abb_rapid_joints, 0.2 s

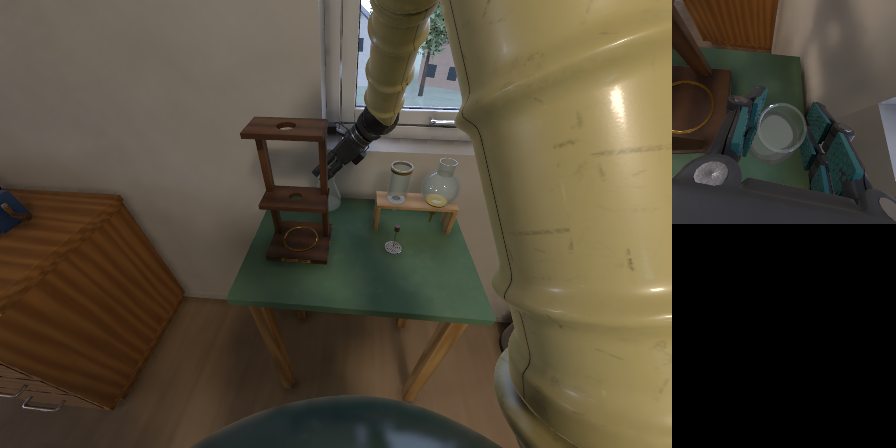R joints 146 -10 -9 104 75 -49 63, 811 -96 961, 32 56 -76, 87 -49 0, 47. Torso joints 504. Camera 133 -14 1359, 73 -12 -67, -17 -99 0
MoveAbsJ [145.9,-10.0,-9.1,104.3,75.3,-49.3,63.3], vmax, fine, tool0;
g_MoveTo 47.3;
Set_torso [504.5];

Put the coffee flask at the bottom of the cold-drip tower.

MoveAbsJ [147.0,-9.4,-9.4,105.4,74.4,-49.9,62.6], vmax, fine, tool0;
g_MoveTo 43.4;
